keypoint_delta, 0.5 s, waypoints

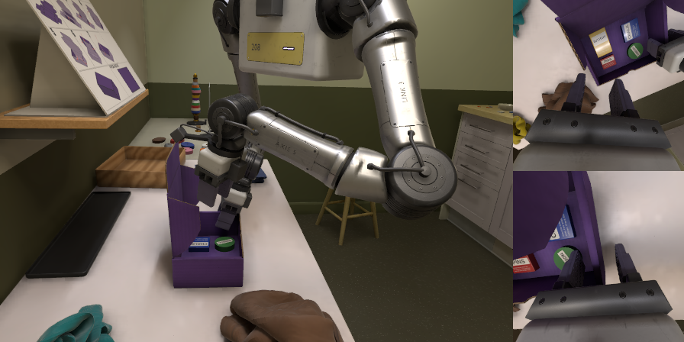R -75 456 899, -34 94 -3, -8 0 100, 51. L -77 289 685, -23 96 17, 49 -3 87, 41. Base. Camera 507, 1 33 94, 100 -4 0

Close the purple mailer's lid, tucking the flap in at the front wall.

R483450528550511477548513528 L446414561534520470489494441 B500500500
